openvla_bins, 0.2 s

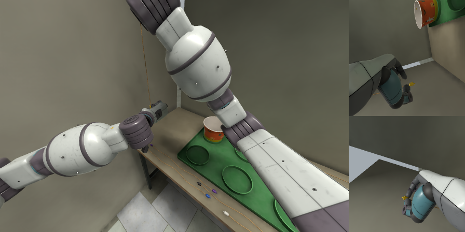R -128 -411 384, -74 -57 36, 62 -35 71, 0, tips 24 44 133, 28 69 135, 9 56 78. L -118 -41 589, -48 -27 83, -84 40 -36, 10, tips 24 -37 133, 26 -80 135, 9 -55 93. Base. Head 0 35. Camera 1410, 0 -82 -57

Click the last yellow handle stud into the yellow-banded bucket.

128 128 128 128 128 128 1 128 128 128 128 128 128 128 128 128 126 126 132 128 128 128 21 128 128 128 128 128 128 128 128 128 128 128 128 128 128
